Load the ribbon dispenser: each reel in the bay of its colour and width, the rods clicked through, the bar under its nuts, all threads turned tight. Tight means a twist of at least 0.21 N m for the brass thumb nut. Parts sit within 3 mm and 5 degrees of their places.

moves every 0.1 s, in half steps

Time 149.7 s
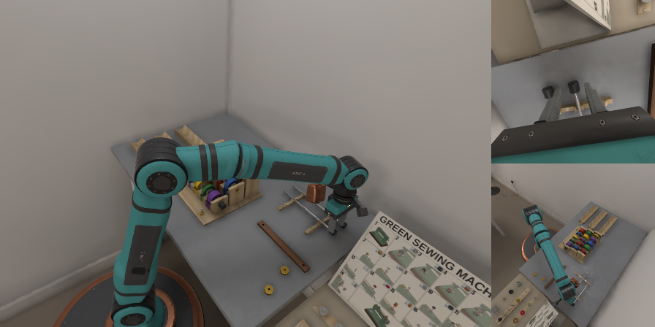C537 R592691417505600493421500439042

R498534498
R498544498
R498540500
R498528500
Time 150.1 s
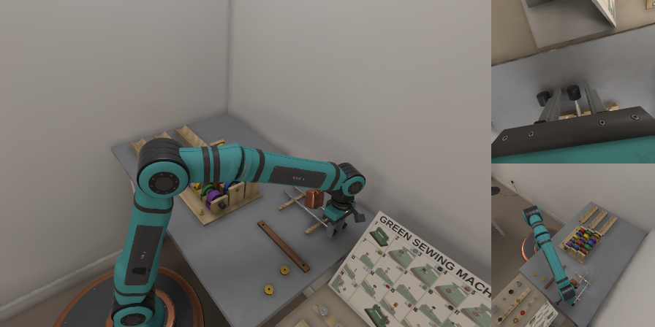C537 R592699417505600493421500439042

hold
hold
hold
R498498500500500500474
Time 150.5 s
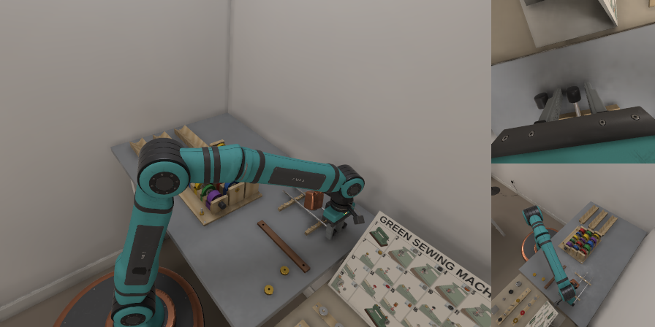C537 R592700417505600493421500439040

hold
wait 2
R498496498
R498486498
R495472497500500498490
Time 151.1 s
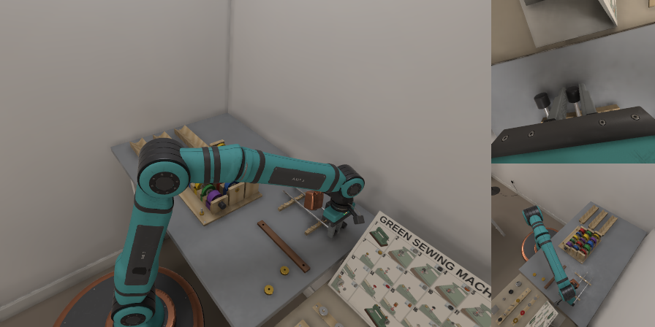C537 R592700417505600493421500439022

R483446489
R466430479
R437432459
R413448442
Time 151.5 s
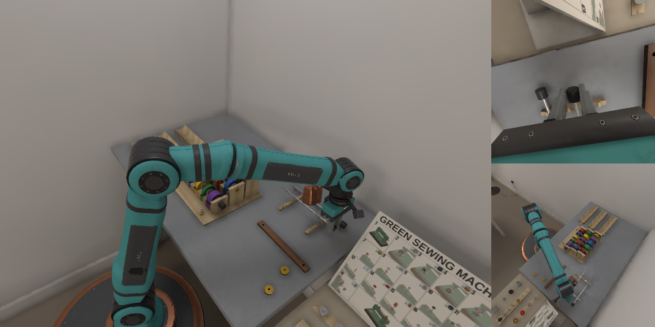C537 R587690414506600493421500438022

R393468428500500502500
R386480423
R384488422
R385490426
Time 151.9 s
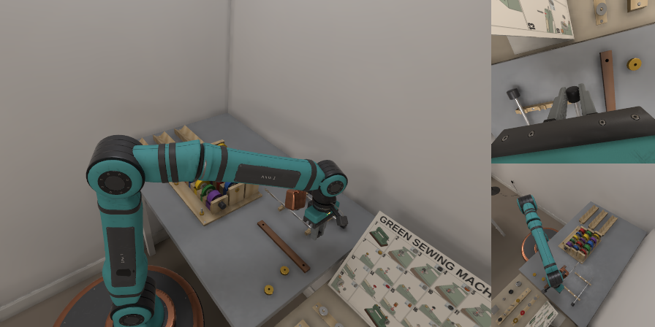C537 R569686401506600493421500438022

R393490434
R403492452
R419494479
R436496506
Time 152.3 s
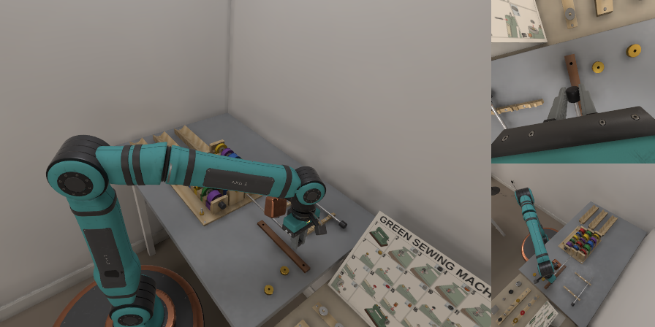C537 R553685392506600493421500438022

R454496523
R469498526
R478496521
R484498518
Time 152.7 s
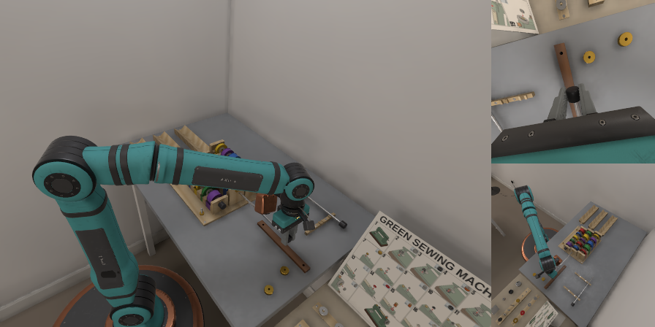C537 R546685396505600493421500438022

hold
hold
hold
hold
R492496508
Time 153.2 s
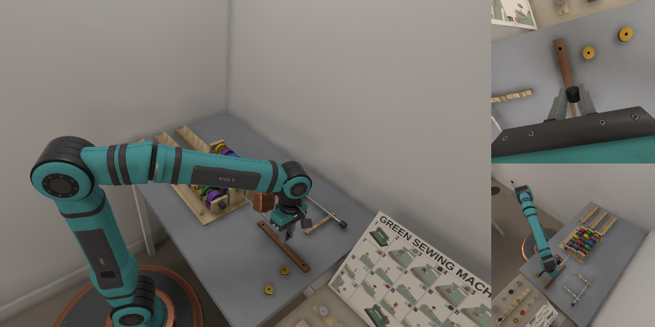C537 R545685398505600493421500438022

R484496518
R474498529
R468498538
R457498553
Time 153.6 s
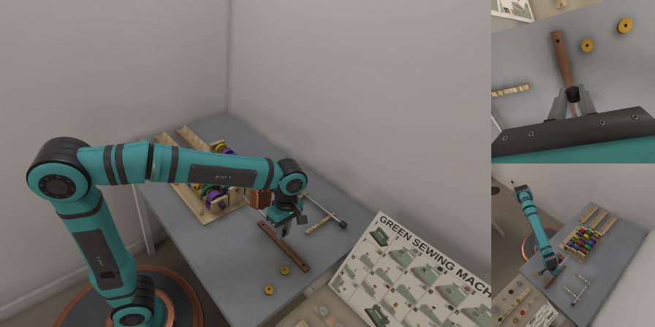C537 R542685402505600493421500438022

R447498565
R439498575
R436498580
R435498583
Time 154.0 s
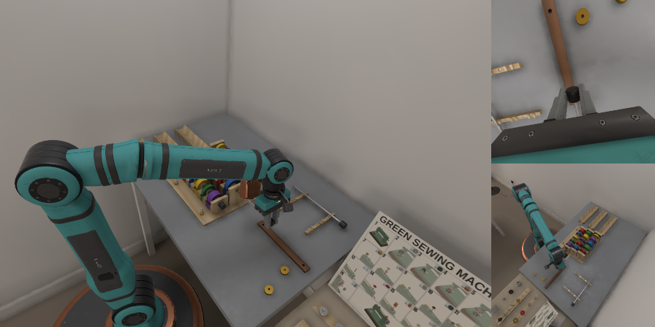C537 R533685413505600492421500439022

R433498583
R433498583
R432498581
R433498583
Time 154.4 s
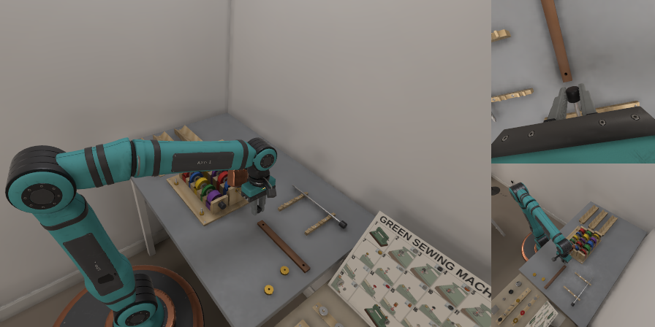C537 R522685427506600492421500439022

R434498581
R442498571
R452498558
R463498543
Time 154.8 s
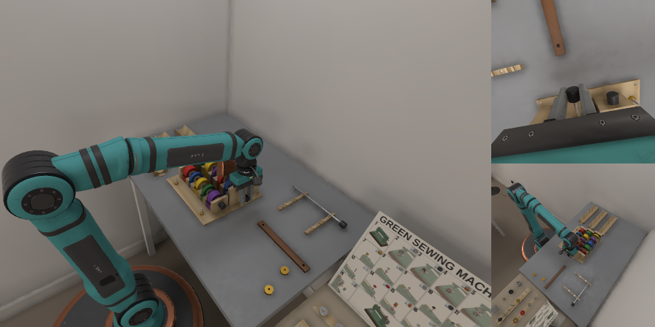C537 R513685440506600492421500439022

R471496535
R476496528
R479496525
R480498521
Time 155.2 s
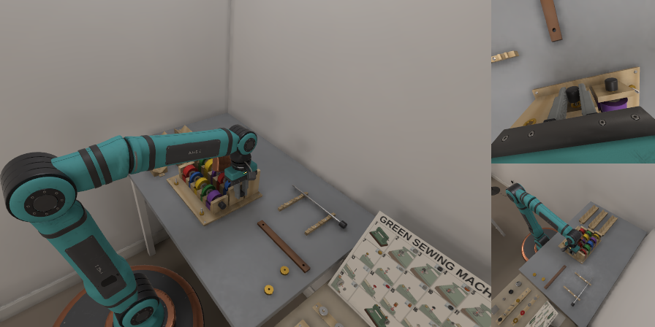C537 R509685444505600492421500439022

R484498518
hold
hold
hold
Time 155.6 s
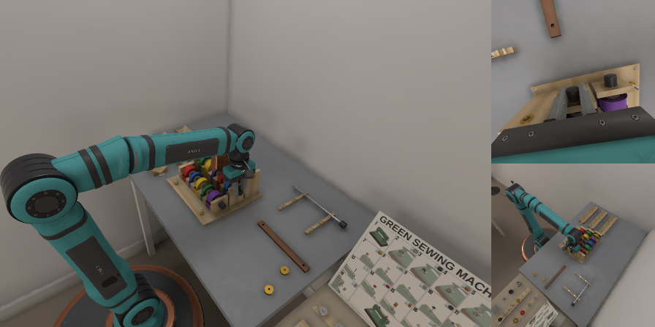C537 R507685446506600492421500439022

R498498502
R502498498
R503498495
hold
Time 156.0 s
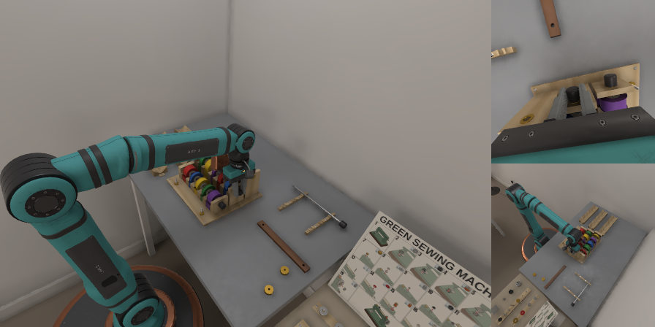C537 R507685446505600492421500439022

hold
hold
R500498500
R498498500500498500520
hold
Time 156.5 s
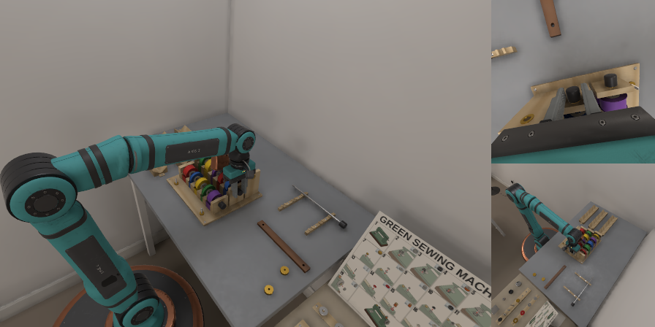C537 R507685446505600493421500438040

R498500500
hold
R500498498
R506494490
R515490478
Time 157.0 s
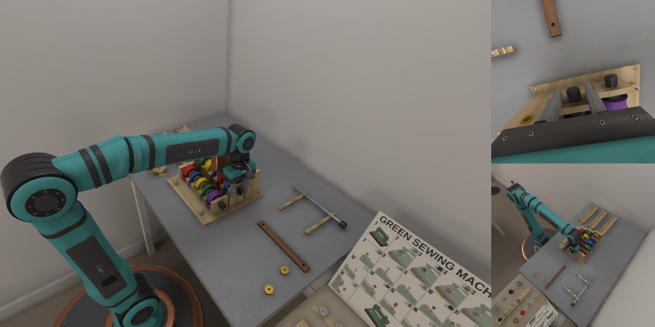C537 R508685446505600493422499438042

R535484457
R556480440
R584482436
R607488441500502498500
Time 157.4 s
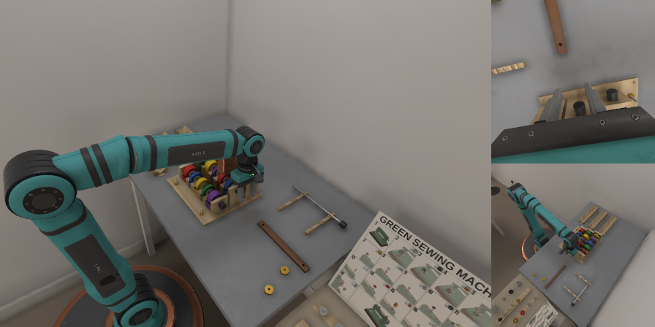C537 R516682438505600493422500438042

R625496453
R635500463
R637506473497500497500
R639508481
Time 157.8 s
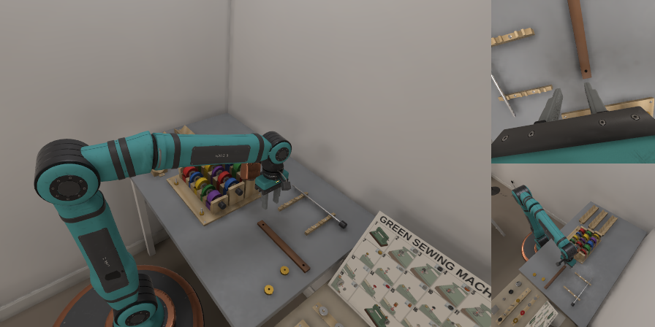C537 R537682431505600493421500439042

R638510485
R639510487
R639512487498500498500
R639512487
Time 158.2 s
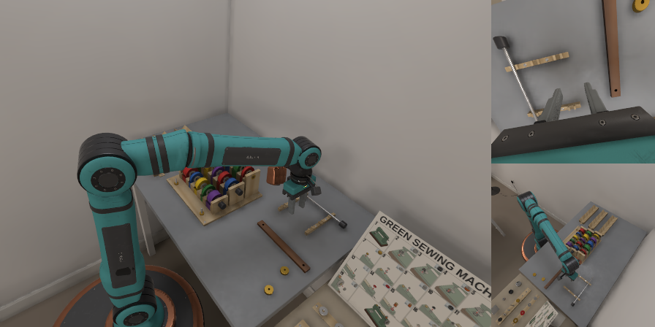C537 R561684429506600492421500438042

R639512487497500497500
R639512487
R637512487
R633512488
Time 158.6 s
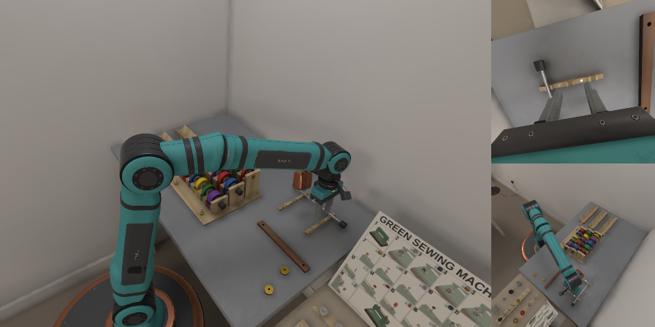C537 R584686427506599491421500438042

R615516490498500498500
R592518491
R560518494
R534516496
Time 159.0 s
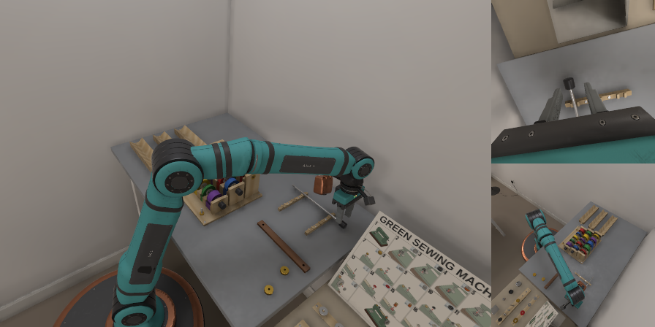C537 R601690425506599490421499438042

hold
R504504499500500498500
hold
hold
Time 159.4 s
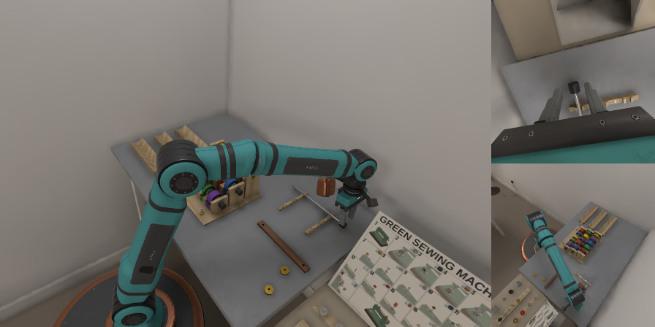C537 R603691425507599490421500438042

hold
R498508498
R496518499
R496534499
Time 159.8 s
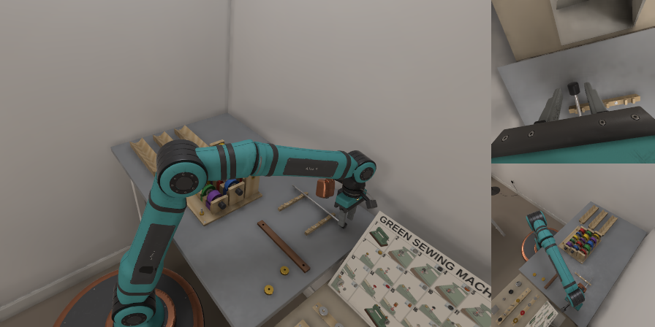C537 R603693425507599490421500438042

R498542500
R498540500
R498530500
hold
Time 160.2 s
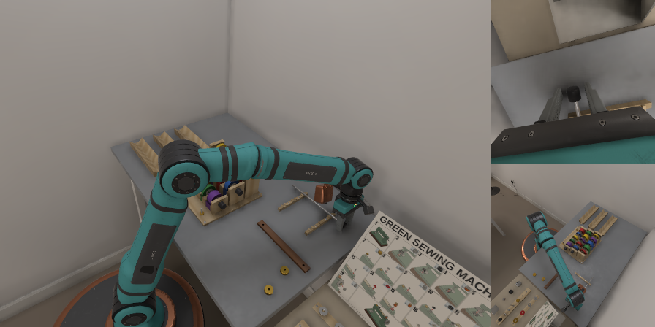C537 R603700425507599490421500438042

hold
hold
R498498498500500500474
hold
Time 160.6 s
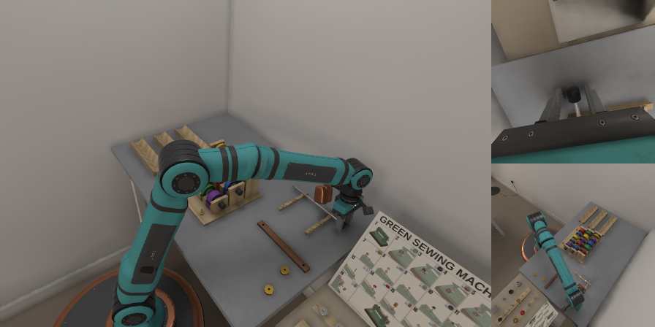C537 R603700425507599490421500438030

hold
hold
R498496500
R498484500
R498468498500500500490
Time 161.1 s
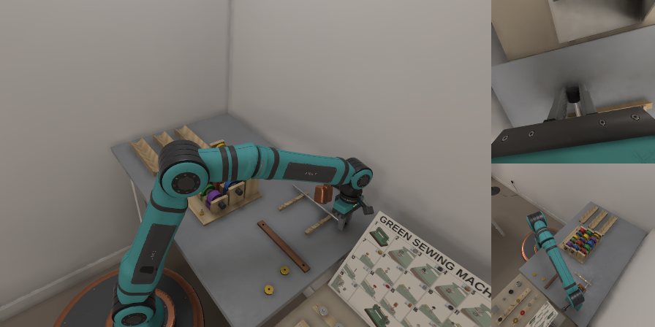C537 R603699425507599490421500438022

R493440495
R483416489
R459404474
R434408455
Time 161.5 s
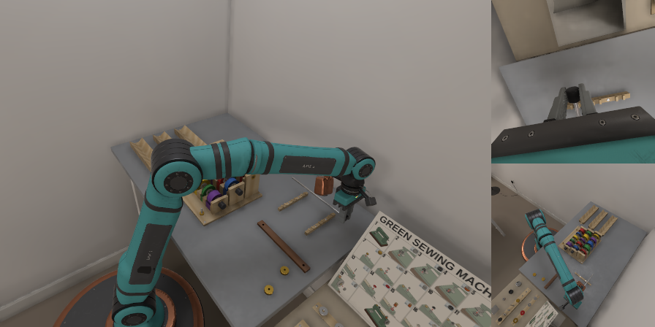C537 R599687423507599490421500438022

R408430439
R394456430
R385478426500500500500
R385486426
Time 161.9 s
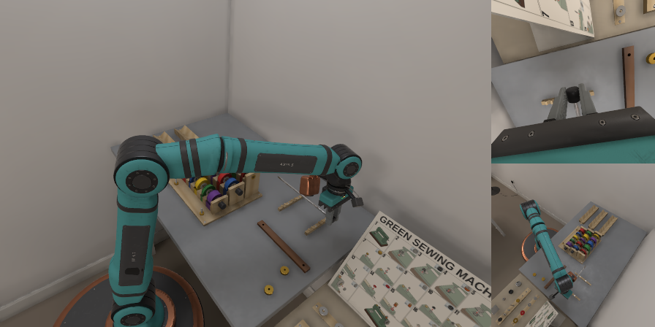C537 R582679411508599490421500438022

R391490435
R403492450
R419494477
R433494505
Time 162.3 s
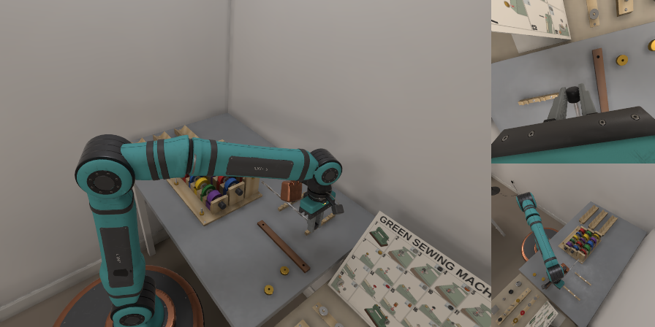C537 R568678404508599490421501438022

R452496521
R467496526
R476498522
R484498518
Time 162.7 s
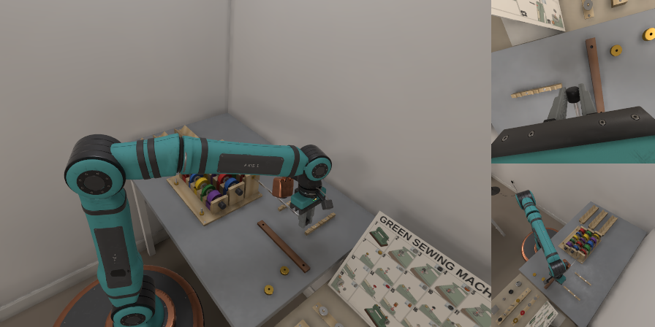C537 R561678408508599490421500438022

R488498511
hold
hold
hold
R494498508
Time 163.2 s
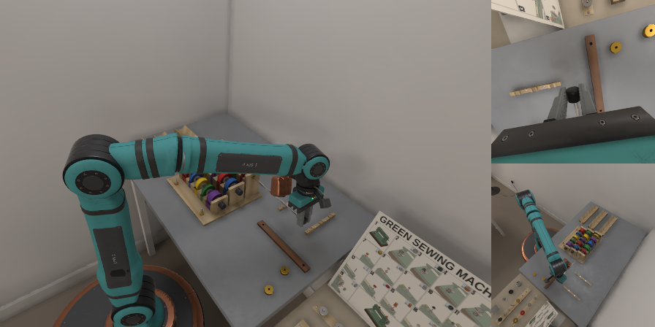C537 R560678409508599490421500438022

R486498518
R476498528
R468496538
R457496553
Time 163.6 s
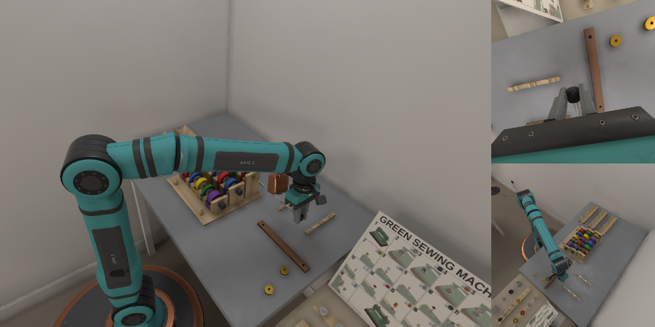C537 R557678413508599490421500438022

R445496566
R437498576
R434498581
R435498583
